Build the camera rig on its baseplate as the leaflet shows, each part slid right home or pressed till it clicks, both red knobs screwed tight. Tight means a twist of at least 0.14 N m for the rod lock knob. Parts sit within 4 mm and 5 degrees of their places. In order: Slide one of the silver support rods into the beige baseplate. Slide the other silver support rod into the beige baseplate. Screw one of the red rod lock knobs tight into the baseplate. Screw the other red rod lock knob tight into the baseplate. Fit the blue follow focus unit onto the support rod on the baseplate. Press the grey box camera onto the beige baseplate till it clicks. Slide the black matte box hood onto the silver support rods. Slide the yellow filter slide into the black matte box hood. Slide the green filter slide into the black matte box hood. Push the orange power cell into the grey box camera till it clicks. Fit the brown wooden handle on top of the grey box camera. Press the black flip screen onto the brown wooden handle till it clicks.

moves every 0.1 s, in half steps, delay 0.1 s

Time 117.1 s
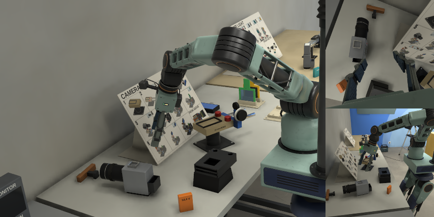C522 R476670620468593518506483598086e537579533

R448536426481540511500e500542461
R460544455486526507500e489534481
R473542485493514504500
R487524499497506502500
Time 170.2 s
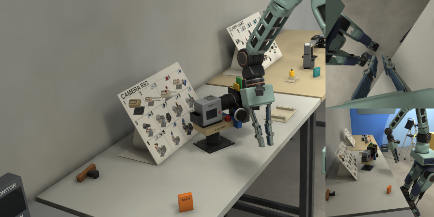C522 R569680615509593464403500474018e601549597

B523536500
B524537500
B524538500
B524538500
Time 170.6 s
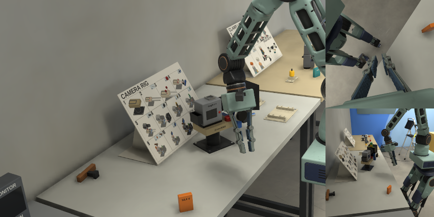C522 R549680606509593464403500475018e584549590

R500500500 B524539500
B524538500
B524537500
B524536500
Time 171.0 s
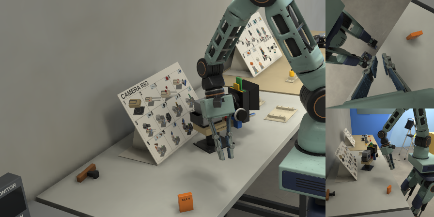C522 R531680598509593464403500475018e566549581

B523535500
B521534500
B520532499
B519529499
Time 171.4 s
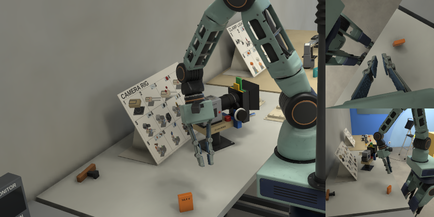C522 R515680590509593464403500475018e549549573

B517527500
B515524500
B513520500
B511517500
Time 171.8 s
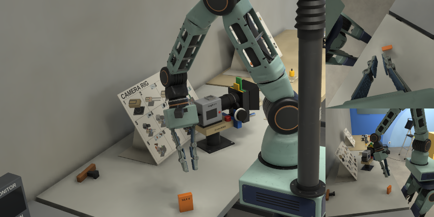C522 R503680584509593464403500475018e537549568

B509514500
B507511500
B504507500
B502503500
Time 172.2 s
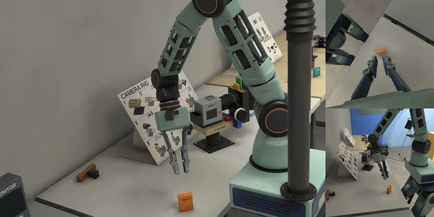C522 R496680582509593464403500475018e530549564

hold
hold
hold
hold
R500516500500500500540
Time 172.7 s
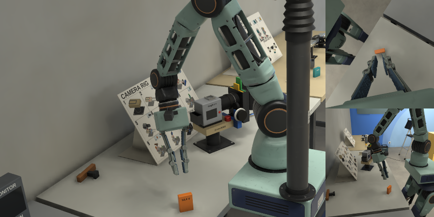C522 R496680582509593464403500475018e529549564

R501532497500502500540
R501542490500502500540
R503544486500500500540
R503528491500500500528
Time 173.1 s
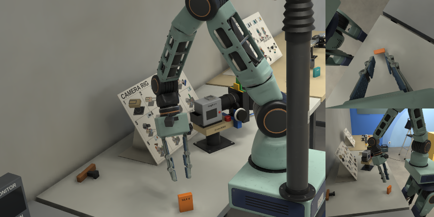C522 R496686580509593464403500476040e524552565

hold
R502500499
hold
R499504498
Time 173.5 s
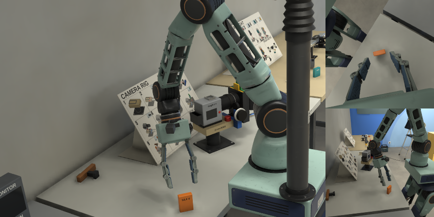C522 R497690579509593464403500476067e522553565

R501520494
R504536488501502502500
R503542483
R503540483
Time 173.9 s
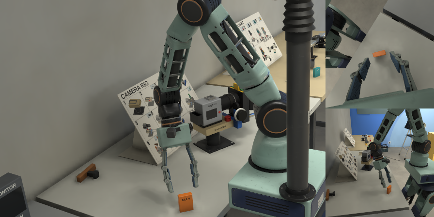C522 R497694578509593464403500476067e519555566

R502526492
R501508497
hold
R500498500500500500464
